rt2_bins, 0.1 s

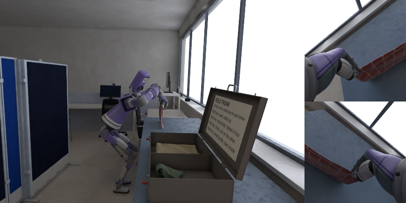R 444 -218 211, -16 0 -99, 99 0 -16, 0, tips 15 43 123, 21 55 126, 4 54 124, -13 50 122. L 443 126 210, -16 0 -99, -99 0 16, 0, tips 15 -42 123, 22 -54 126, 4 -53 124, -13 -49 122. Base. Camera 307 -2293 543, 1 99 -12, 100 -1 3

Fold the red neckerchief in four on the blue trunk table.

0 128 128 128 128 128 128 255 128 128 128 128 128 128 128 128 128 128 128 128 127 128 128 128 129 128 254 128 128 128 128 128 128 128 128 128 128 128 128 128 128 128
